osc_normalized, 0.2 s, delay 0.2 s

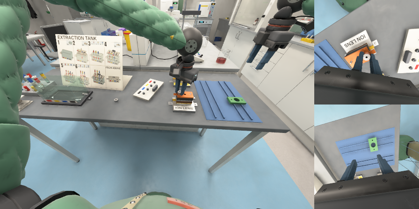R 630 -394 201, 0 0 -100, -100 0 0, 60. L 560 -78 84, 0 0 -100, 64 77 0, 20. Base. Camera 143 1 390, 72 5 -69, 7 -100 0

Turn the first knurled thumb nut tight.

[0.000, 0.000, 0.000, 0.000, 0.000, 0.000, -0.09, 0.003, 0.001, 0.000, 0.011, 0.008, -0.666, 0.75, 0.000, 0.000, 0.000]
